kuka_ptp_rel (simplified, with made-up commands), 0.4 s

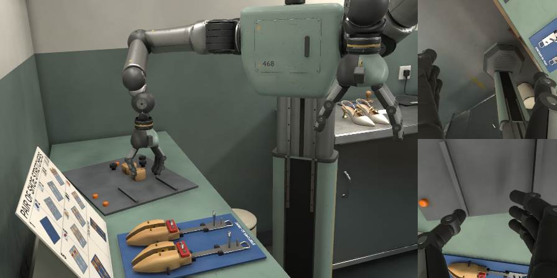R joints 95 99 -120 131 -69 -20 -28, 283 -440 943, 5 -3 -100, -84 55 -6, 60, tips 0 -40 145, 23 38 147, 0 38 147, -23 38 147. L joints 138 40 -130 110 -73 31 -118, 498 255 1208, 0 0 -100, 0 -100 0, 126, tips 0 76 145, 23 -74 147, 0 -74 147, -23 -74 147. Torso joints 851. Base. Camera 1325 353 1429, -85 -45 -29, -45 89 -4

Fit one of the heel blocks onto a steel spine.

R: PTP_REL {A1 -2.74, A2 15.41, A3 3.75, A4 -5.82, A5 -0.17, A6 4.74, A7 -23.42}
R: GRIP(60.3)
L: PTP_REL {A1 -0.16, A2 -0.12, A3 -0.05, A4 -0.21, A5 0.07, A6 -0.01, A7 -0.09}
